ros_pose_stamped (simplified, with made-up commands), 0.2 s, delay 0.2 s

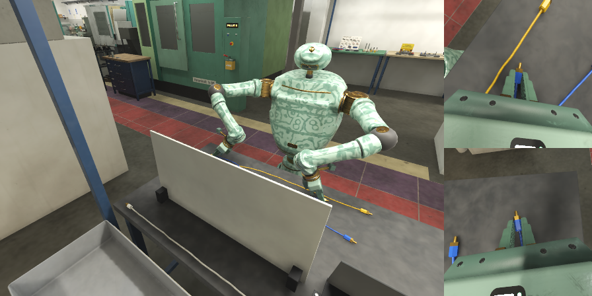R 463 -345 16, 14 -63 -76, -98 -21 -1, 15. L 473 253 18, -17 45 -87, 93 36 0, 13. Base. Camera 1290 313 701, -69 -50 -52, -58 81 -1
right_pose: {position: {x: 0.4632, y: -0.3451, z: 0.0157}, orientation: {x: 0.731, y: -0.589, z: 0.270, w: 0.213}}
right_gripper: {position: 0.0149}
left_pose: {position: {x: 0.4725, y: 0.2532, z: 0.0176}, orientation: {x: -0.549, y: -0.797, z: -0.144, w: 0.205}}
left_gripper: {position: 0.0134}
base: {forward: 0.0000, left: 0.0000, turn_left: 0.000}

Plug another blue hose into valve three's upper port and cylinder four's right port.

right_pose: {position: {x: 0.4640, y: -0.3438, z: 0.0256}, orientation: {x: 0.731, y: -0.589, z: 0.270, w: 0.212}}
right_gripper: {position: 0.0000}
left_pose: {position: {x: 0.4730, y: 0.2513, z: 0.0364}, orientation: {x: -0.549, y: -0.797, z: -0.144, w: 0.205}}
left_gripper: {position: 0.0064}
base: {forward: 0.0002, left: 0.0002, turn_left: 0.000}
